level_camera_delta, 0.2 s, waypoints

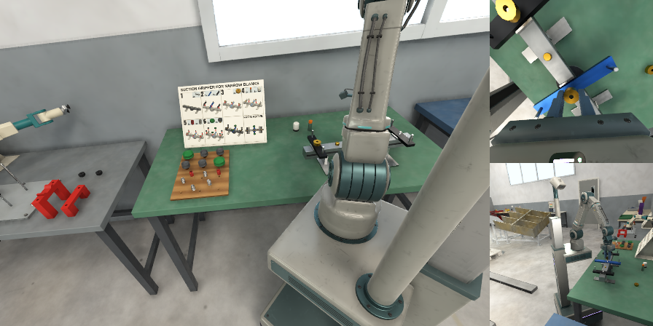R 407 515 773, 0 100 0, 41 0 91, 27. Base. Camera 1451, -6 63 77, 100 9 0

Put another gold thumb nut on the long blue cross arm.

R500505500500500500474
